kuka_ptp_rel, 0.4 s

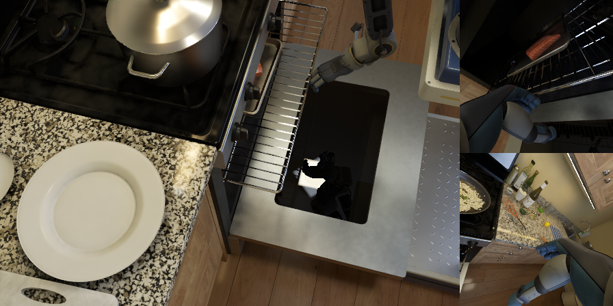R joints 16 -5 -32 142 18 5 -24, 453 -388 612, 0 0 -100, 74 -67 0, 81, tips 13 -10 103, 18 89 104, 3 90 105, -11 90 102. L joints -44 113 10 80 59 -56 23, 482 -77 -13, 14 -9 -98, -82 -57 -6, 47, tips 12 -9 104, 17 -67 105, 3 -70 105, -10 -70 102. Torso joints 693. Camera 446 755 1179, 18 -41 -90, -96 -28 -6

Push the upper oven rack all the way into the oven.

L: PTP_REL {A1 3.09, A2 0.48, A3 -6.18, A4 -6.87, A5 -5.42, A6 5.34, A7 -4.16}
L: GRIP(49.6)
L: SET_index({index_x 0.2, index_y -1.4, index_z 0.0})
